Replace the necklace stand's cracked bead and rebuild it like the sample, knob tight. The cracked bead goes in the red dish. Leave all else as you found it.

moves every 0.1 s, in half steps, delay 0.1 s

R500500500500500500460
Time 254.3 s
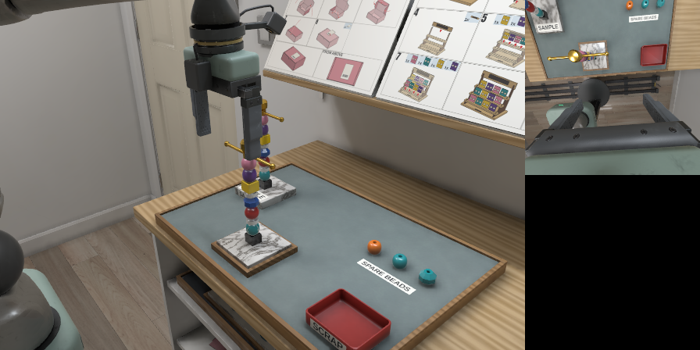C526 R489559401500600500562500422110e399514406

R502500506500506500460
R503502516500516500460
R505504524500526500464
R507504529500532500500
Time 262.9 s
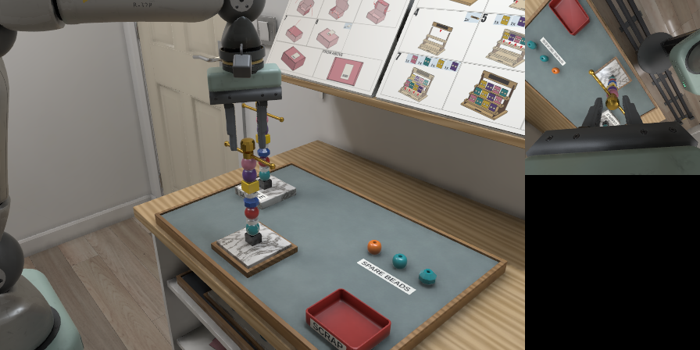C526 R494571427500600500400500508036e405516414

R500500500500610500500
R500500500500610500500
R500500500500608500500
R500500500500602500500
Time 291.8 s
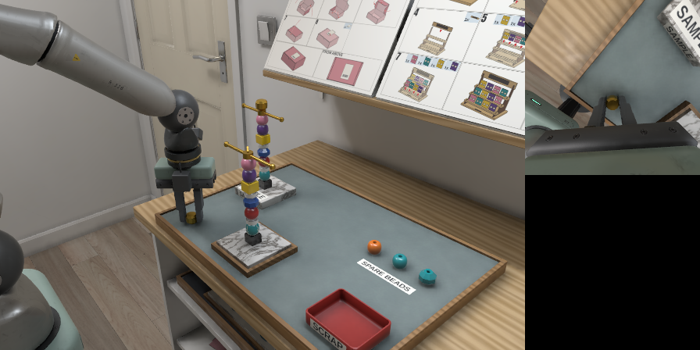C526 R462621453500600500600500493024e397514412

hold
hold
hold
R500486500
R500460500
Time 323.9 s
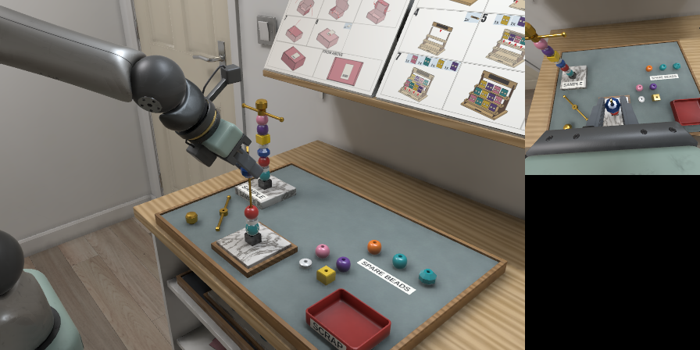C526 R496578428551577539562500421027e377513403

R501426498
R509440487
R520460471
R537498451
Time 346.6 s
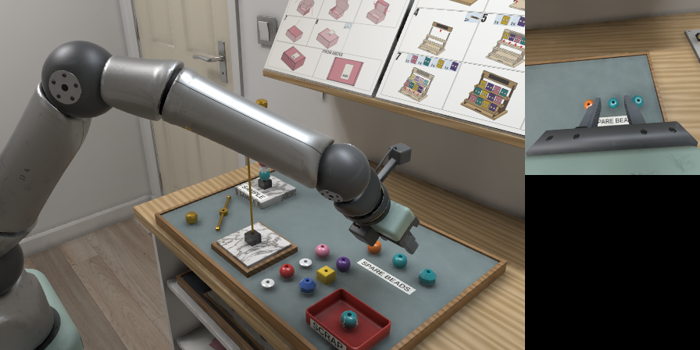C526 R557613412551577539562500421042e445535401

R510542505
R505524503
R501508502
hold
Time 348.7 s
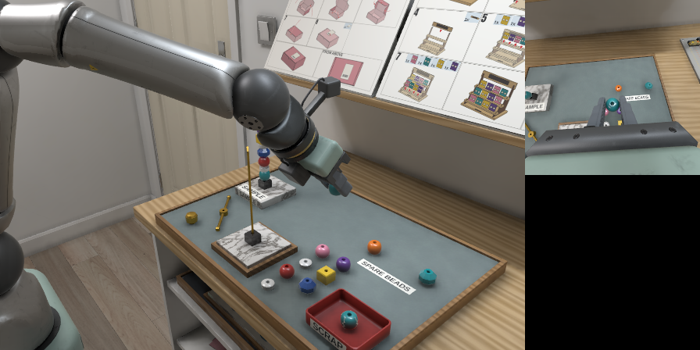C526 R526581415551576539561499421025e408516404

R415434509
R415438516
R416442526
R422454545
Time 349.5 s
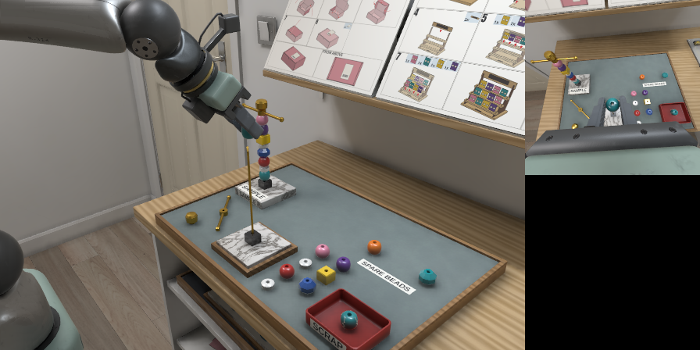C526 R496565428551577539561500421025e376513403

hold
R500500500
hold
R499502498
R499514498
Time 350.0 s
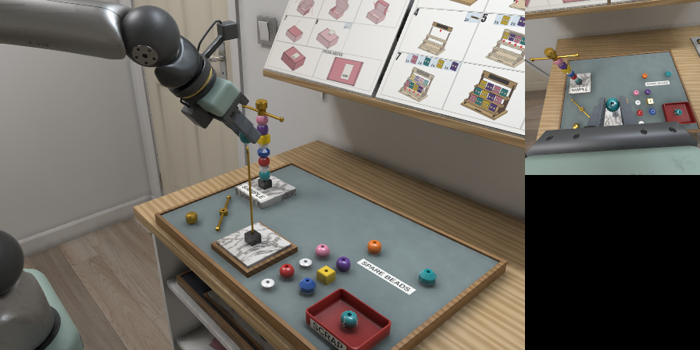C526 R496567428551577539562500421025e376513403

R500528500
R500550500
R500568500
R500582500
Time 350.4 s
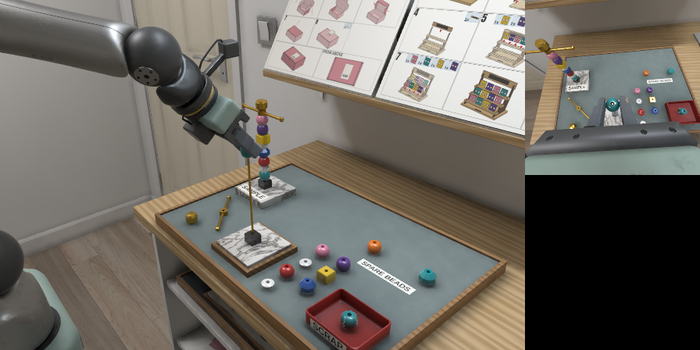C526 R496577428551577540562500421025e377513403

R500590500
R500594500
R500592500
R500588500
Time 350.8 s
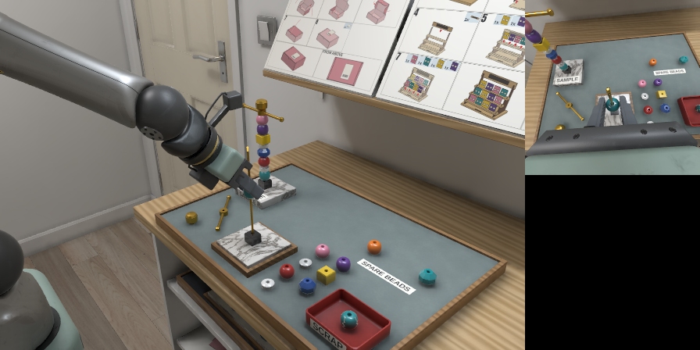C526 R496597428551577540562500421025e384513403

R500582500
R500560500
R500536500
R500516500
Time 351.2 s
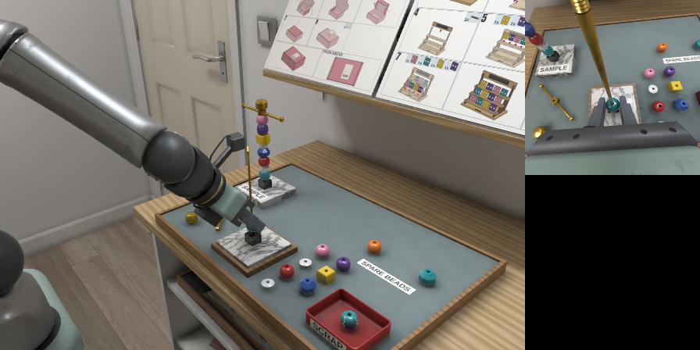C526 R496611428551577539562500421025e392513405

hold
hold
R500502500501500502517
hold
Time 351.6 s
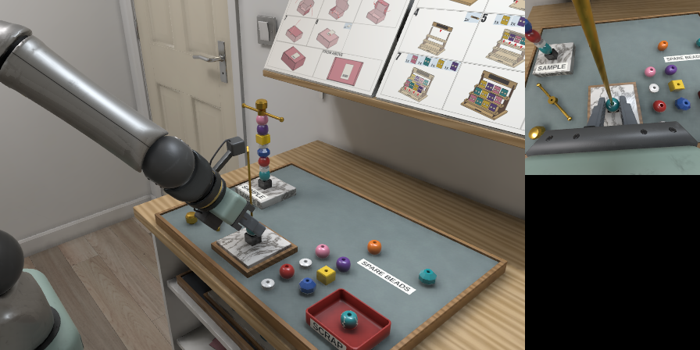C526 R496611428551577539562500421025e392513405

R500500500500500500500
R500498500
R497498497
R478492484
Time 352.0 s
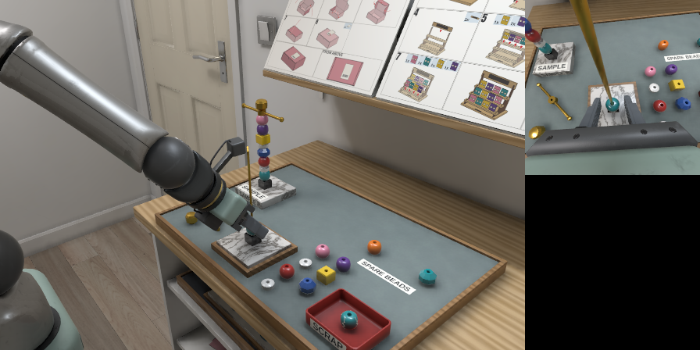C526 R495611428551577540562500421042e392513405

R462484466
R472482450
R494490439
R523498424
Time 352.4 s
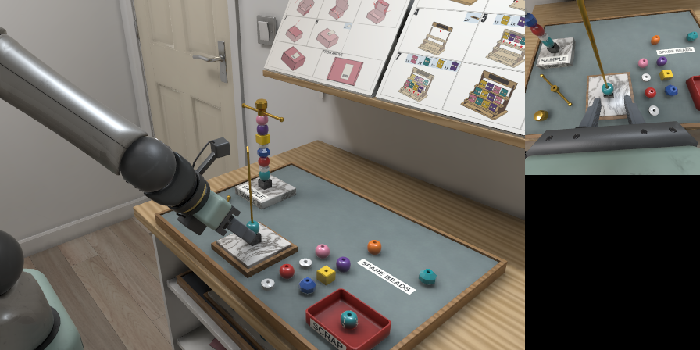C526 R490608418551577540562500421042e386513403

R544502418
R546506425
R534506439
R519504465
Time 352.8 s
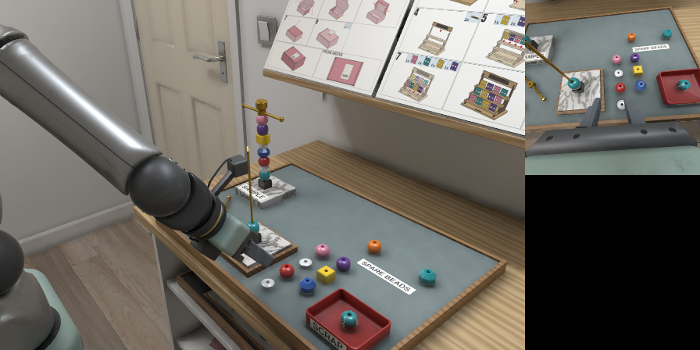C526 R499609402550577540562500421042e398514402

hold
hold
hold
hold
R506526505
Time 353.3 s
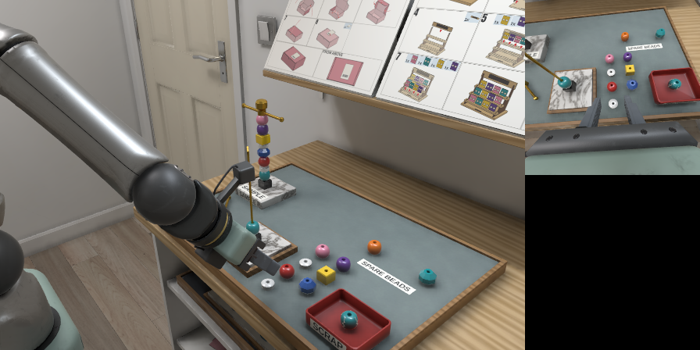C526 R500609400551577540562500421042e399514402

R511552509
R511556509
R508542506
R505524503
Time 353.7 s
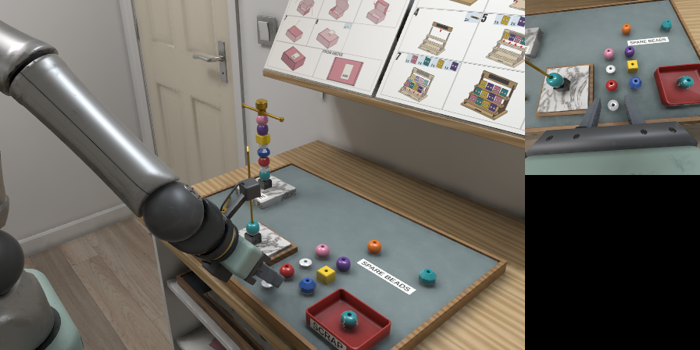C526 R502619402550577540562500421042e408516402

hold
hold
R500500500500500500460
R500500500500500500460
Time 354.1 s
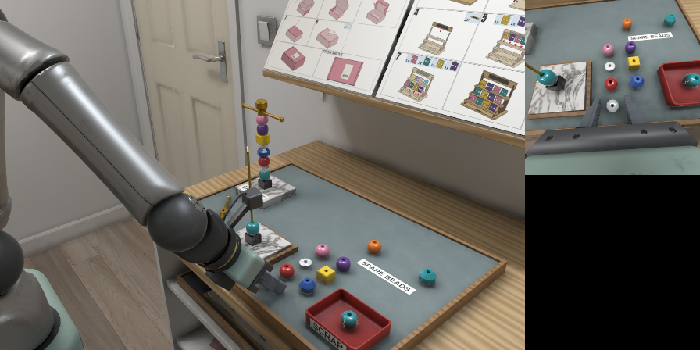C526 R502621402551577540562500421042e408516402

R500500500500500500475
hold
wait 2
R498468501
R498434501
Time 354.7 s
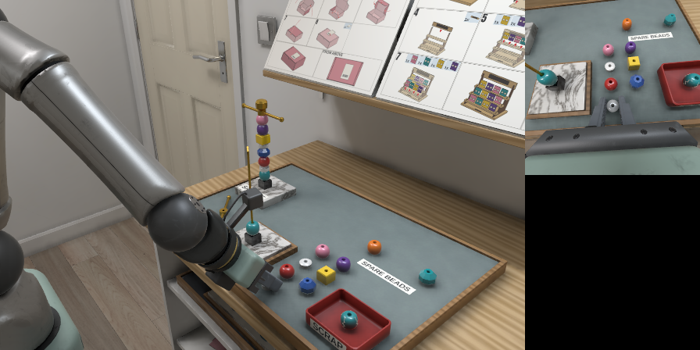C526 R502621402551577540562500421022e408516402

R495410506
R495398510
R489392512
R486392517
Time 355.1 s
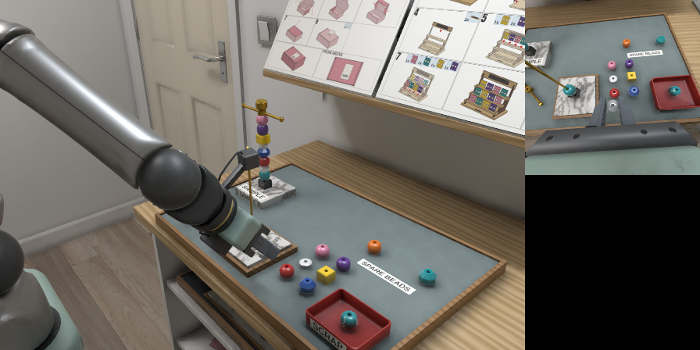C526 R501602403551577539562500421022e395514402

R486392521
R486392523
R488400535
R489412552
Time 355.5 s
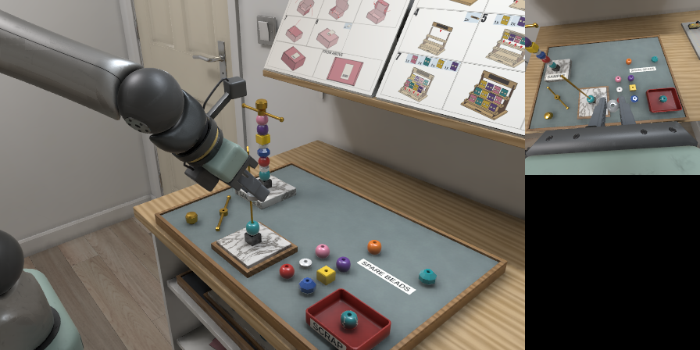C526 R498576408551577539561500421022e380513402

R490434576
R493462588
R499496571
R500520542
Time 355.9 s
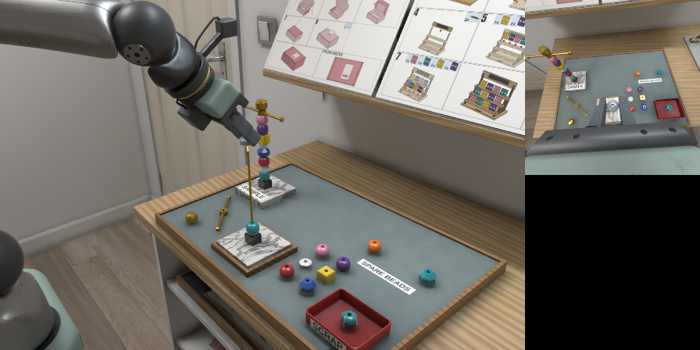C526 R496564423551577539562500421022e376513402

R500518519
R498506507
hold
hold
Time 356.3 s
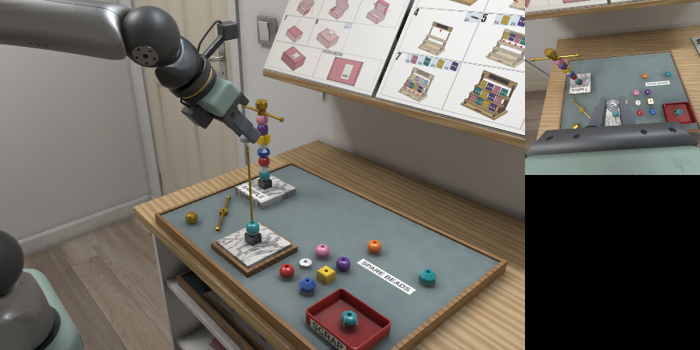C526 R496566429551577540562500421022e376513402

R502514499
R502530499
R502548499
R500560500
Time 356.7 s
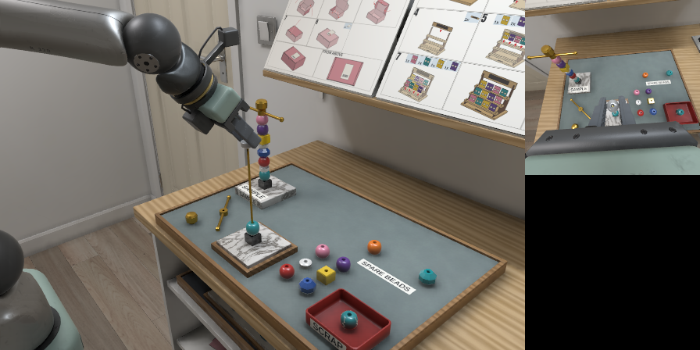C526 R496571429551576540562500421022e377513402

R500572500
R499580498
R500582500
R500582500
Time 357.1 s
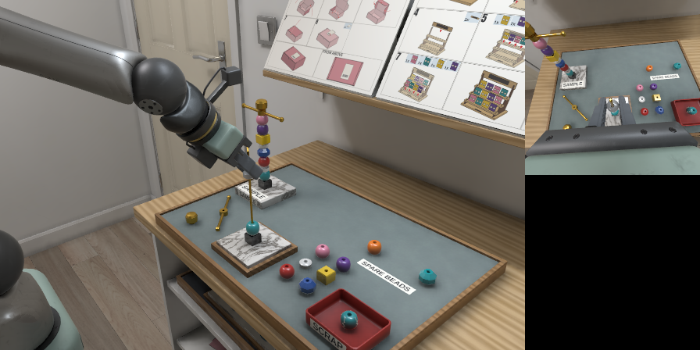C526 R496587429551577540562500421022e381513402

R499576498
R500568500
R500548500
R499530498
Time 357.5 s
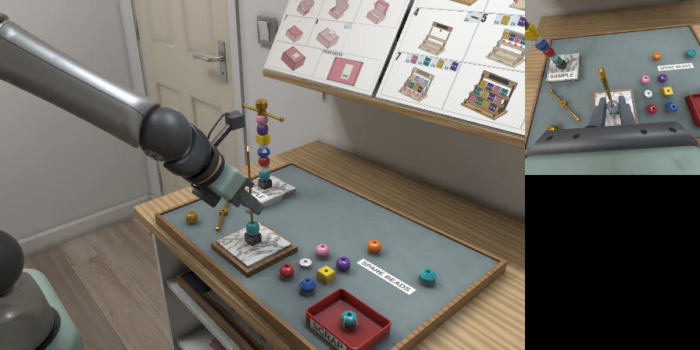C526 R496603429551577540562500421022e388513403

R498514499
R500506500
hold
hold
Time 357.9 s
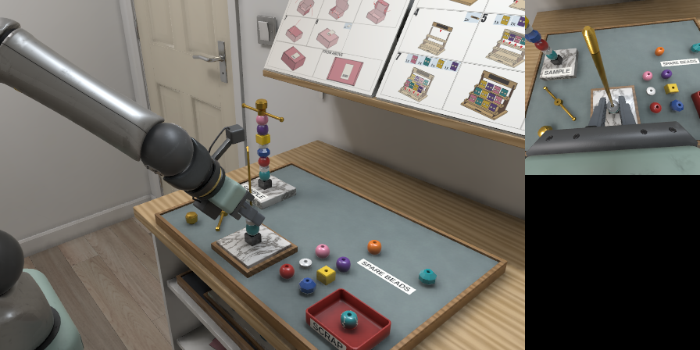C526 R496606428551576540562500421022e389513404

R500502500498500501520
hold
hold
hold
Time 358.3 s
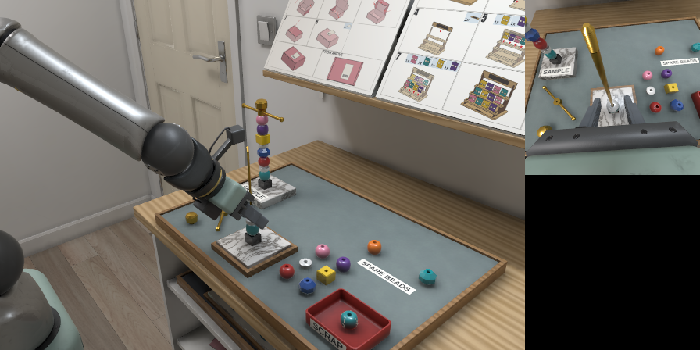C526 R496606428551577539562500421042e389513404

R487494491
R467484473
R465482454
R486492440
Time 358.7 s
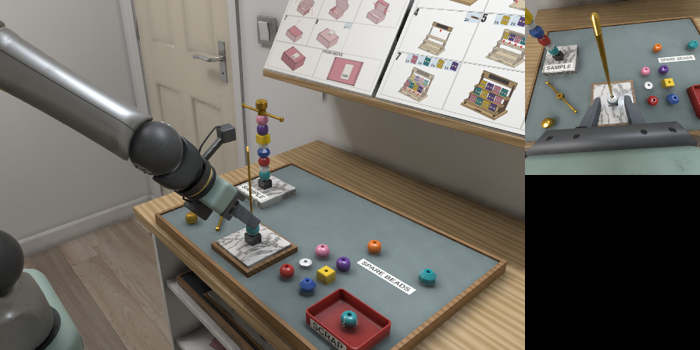C526 R491604423551577539562499421042e383513402

R524506434
R561518433
R577526445
R573526465
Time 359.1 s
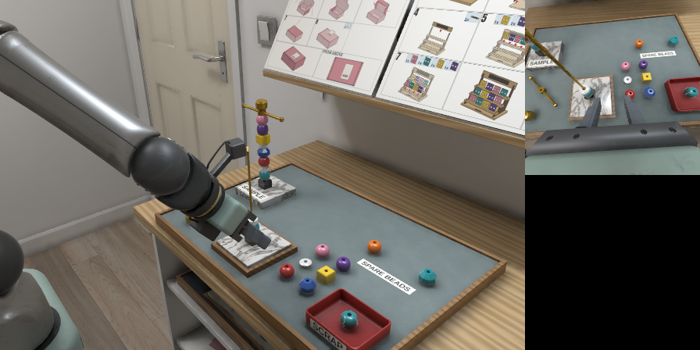C526 R501607409550577539562500421042e396514403

R553518482502500499500
hold
R503500497
hold
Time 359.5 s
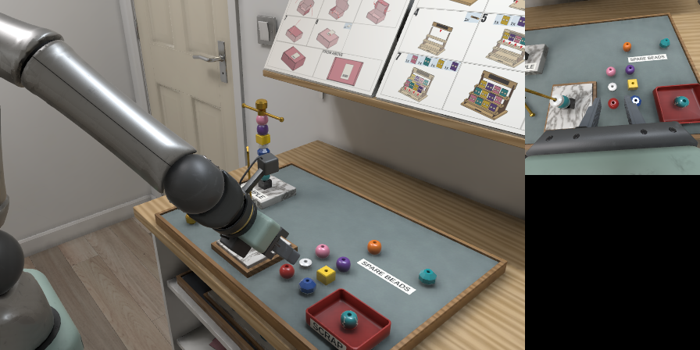C526 R508609407550577540562500422042e405515404

hold
hold
R506526506
R511552509
R511556509e539510497
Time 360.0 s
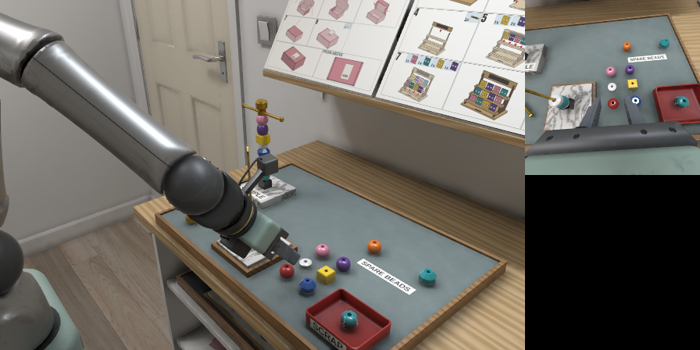C526 R509613407550577540562500422042e409517405

R506542506
R503522503
R502508501
R500500500
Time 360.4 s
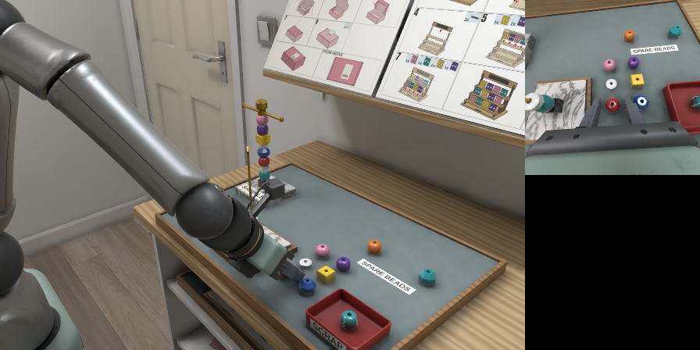C526 R510621409550577540562500421042e414518404

R500500500500500500460
R500498500500500500460
R500500500500500500474
hold
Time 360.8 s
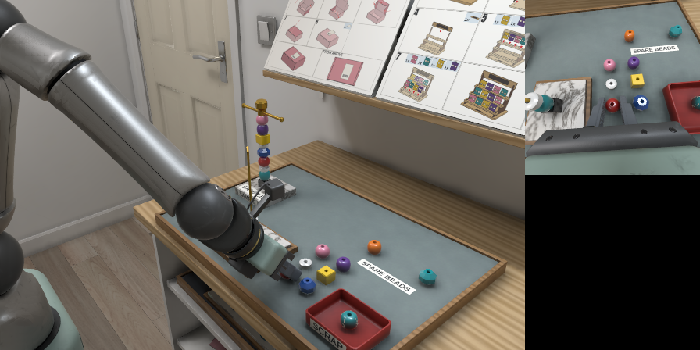C526 R510621409550577540562500421026e414518404

hold
hold
R500470500
R501438502
R495412506
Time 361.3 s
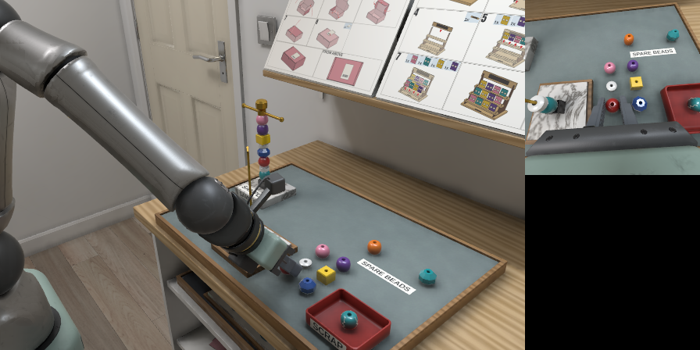C526 R510614409551576540562500421026e409516404

R494400508
R489394512
R486396517
R485396519
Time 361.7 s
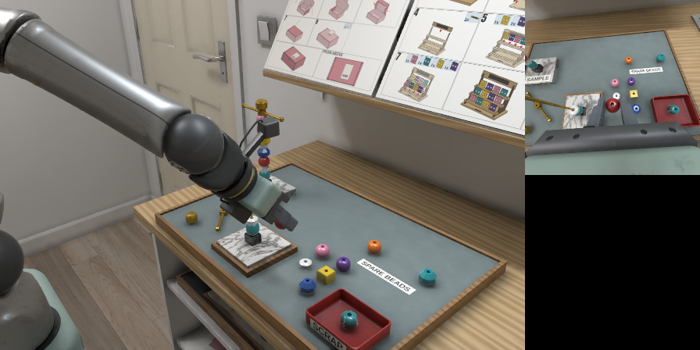C526 R508591411550577540562500421026e395514403

R485396519
R481400527
R474408537
R462428553500500500500
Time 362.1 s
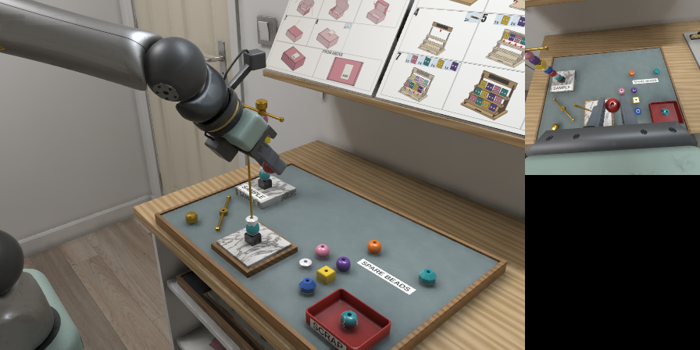C526 R504572416550577540562500421026e387513402

R457454563
R466492552
R480520529
R491520513
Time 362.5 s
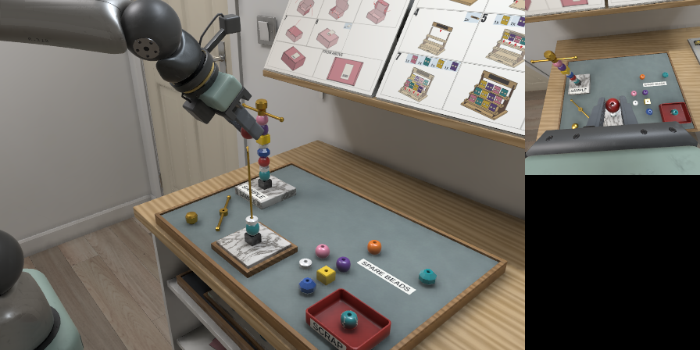C526 R496566428550577540562500421026e376513401

hold
hold
hold
R502514499
R502528499
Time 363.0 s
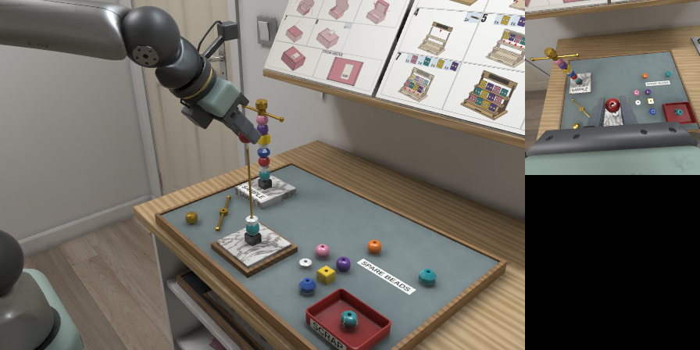C526 R496567428550577540562500421026e376513401

R500544500
R500554500
R500568500
R500576500
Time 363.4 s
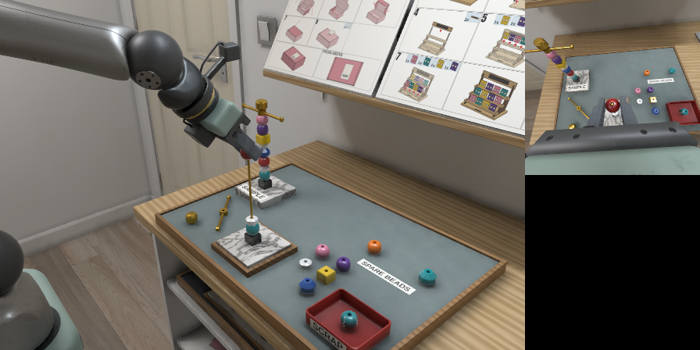C526 R496577428550577540562500421026e378513401

R500578500
R500576500
R500570500
R499560498
